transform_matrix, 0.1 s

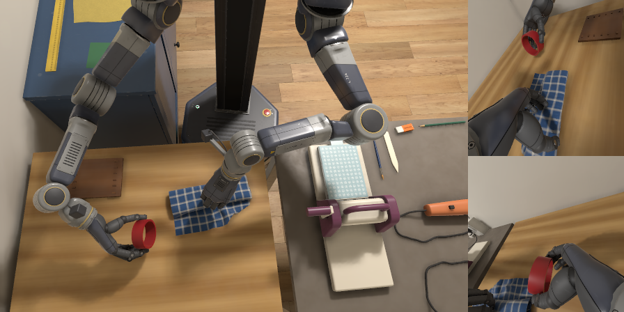R 640 -205 83, -28 81 -52, 95 14 -29, 69, tips 15 5 125, 21 89 125, 4 88 125, -13 83 122, -28 85 109. L 483 -23 45, -22 1 -97, -82 53 20, 63, tips 15 -7 124, 21 -86 125, 4 -85 125, -13 -86 122, -28 -89 109. Base. Camera 714 11 939, -35 1 -94, -8 100 4
right matrix: 0.165 0.947 -0.277 0.640 0.572 0.137 0.809 -0.205 0.803 -0.292 -0.519 0.083; gripper: 0.069; thumb: 0.015 0.005 0.125; index: 0.021 0.089 0.125; middle: 0.004 0.088 0.125; ring: -0.013 0.083 0.122; little: -0.028 0.085 0.109
left matrix: -0.520 -0.824 -0.223 0.483 -0.847 0.531 0.013 -0.023 0.108 0.196 -0.975 0.045; gripper: 0.063; thumb: 0.015 -0.007 0.124; index: 0.021 -0.086 0.125; middle: 0.004 -0.085 0.125; ring: -0.013 -0.086 0.122; little: -0.028 -0.089 0.109
base: 0.000 0.000 0.000

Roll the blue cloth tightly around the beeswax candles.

right matrix: 0.166 0.946 -0.277 0.640 0.572 0.137 0.809 -0.205 0.803 -0.293 -0.519 0.083; gripper: 0.053; thumb: 0.016 0.024 0.124; index: 0.021 0.078 0.125; middle: 0.005 0.082 0.124
left matrix: -0.517 -0.825 -0.229 0.510 -0.850 0.527 0.016 -0.014 0.107 0.203 -0.973 0.043; gripper: 0.064; middle: 0.004 -0.087 0.126; ring: -0.013 -0.087 0.122
